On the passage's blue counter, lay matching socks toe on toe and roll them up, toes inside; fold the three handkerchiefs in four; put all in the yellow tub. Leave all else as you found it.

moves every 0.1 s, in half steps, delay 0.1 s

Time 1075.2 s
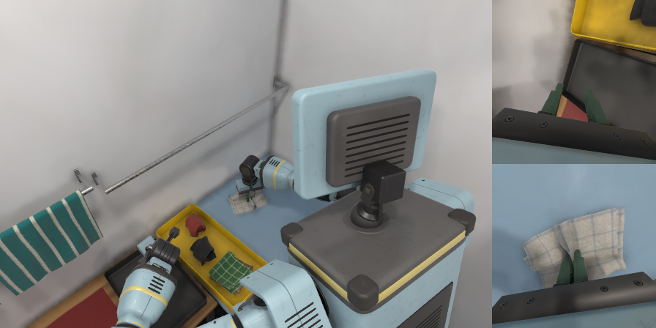C544 R508774473499600500405499469002e569701430 L420734379454579541559562448040e443679281

R501468497
R501464497
R500464500e514494516
R500478500
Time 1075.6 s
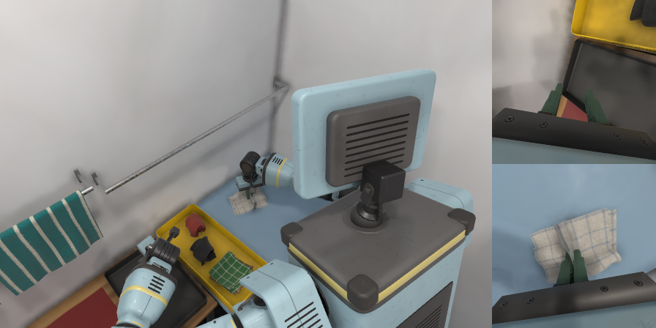C544 R508767473499600500405499469002e574703433 L420734379454579541559562448040e443679281

hold
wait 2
R500500500
hold
R500492500
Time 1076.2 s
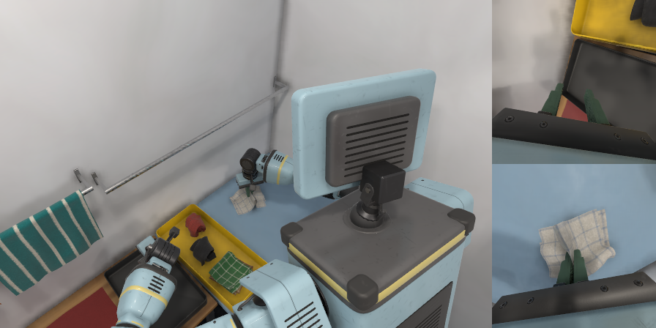C544 R508764473499600500405499469002e575702434 L420734379454579541559562448040e443679281

R502480499498498501500
R502468499499496503500
R502466499499496503500
R503466497499496503500
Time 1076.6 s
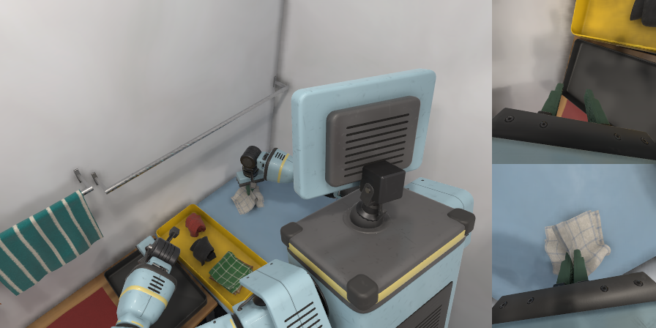C544 R508761473499600499405499468002e576703436 L420734379454579541559562448040e443679281

R501466497499498503500
R503466497499498504500
R503464495498496507500
R504466492496496508500
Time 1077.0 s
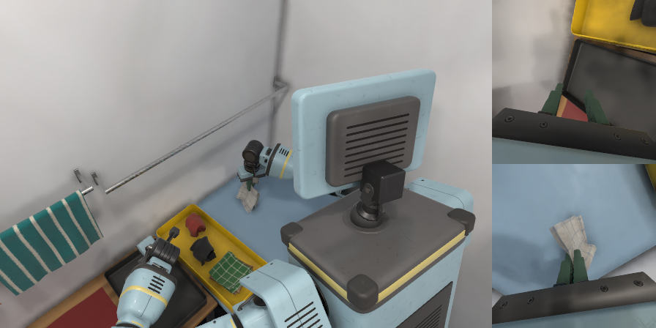C544 R509753473496600499406496466002e580703438 L420734379454579541559562448040e443679281

R501464491494498508500
R502466487496498508500
R502468487496496508500
R502472482495496510500
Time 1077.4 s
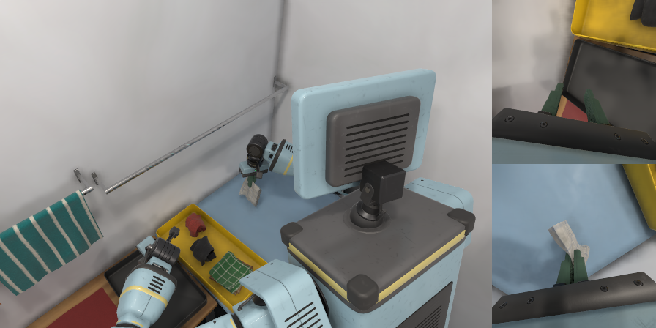C544 R509745471490599496407489464002e584704441 L420734379454579541559562448040e443679281

R501474478496494512500
R500476475496494512500
R497476467496494512500e521514506
R497478461496494514500
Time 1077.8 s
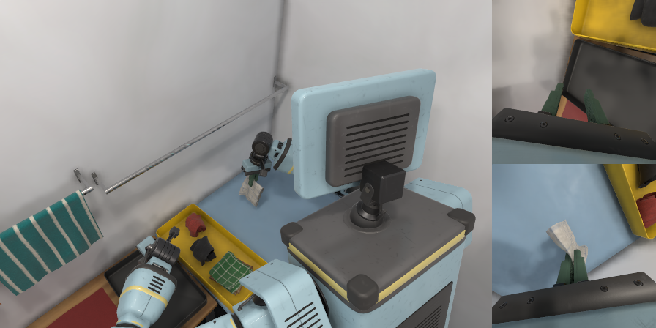C544 R510739466482598493410481461002e588707442 L420734379454579541559562448040e443679281

R497480454496492514500
R496480451496492512500
R494482445496492512500
R490484440496494514500
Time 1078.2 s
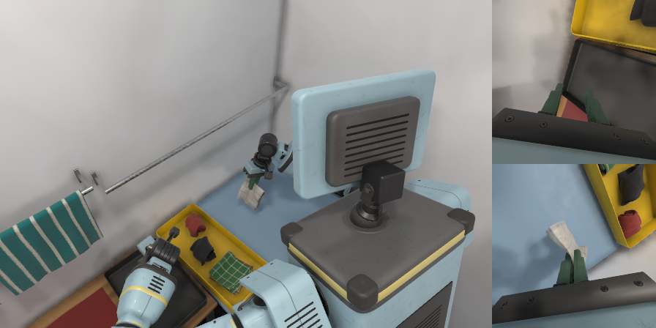C544 R509734457473596489415471457002e592711442 L420734379454579541559562448040e443679281

R491486436496494514500
R493490449497494510500
R498494475
hold
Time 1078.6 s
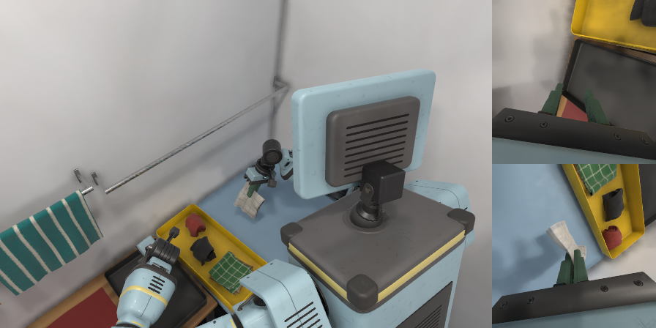C544 R507731445465593486420463454002e593717439 L420734379454579541559562448040e443679281

hold
hold
hold
hold
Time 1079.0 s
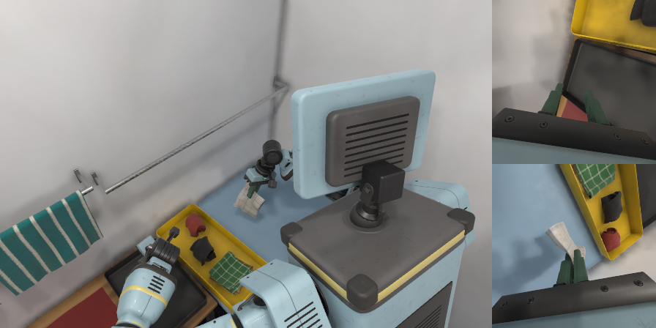C544 R507731444465593486420462454002e593717439 L420734379454579541559562448040e443679281

hold
hold
hold
hold
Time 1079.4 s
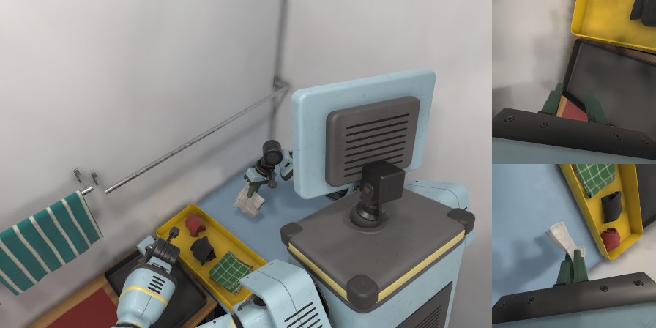C544 R507731444465593486420463453002e593717439 L420734379454579541559562448040e443679281

hold
hold
hold
hold
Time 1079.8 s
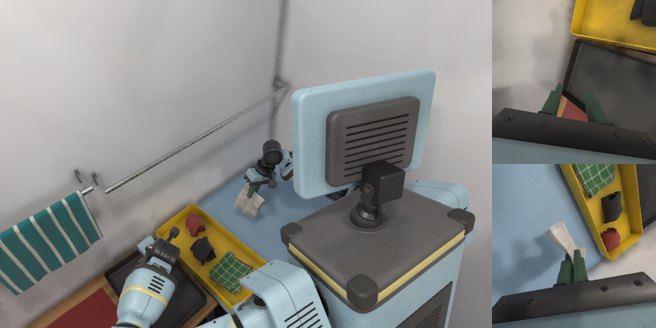C544 R507731444465593486420463453002e593717439 L420734379454579541559562448040e443679281

hold
hold
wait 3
R492496471497496505500
R483490443494492508500
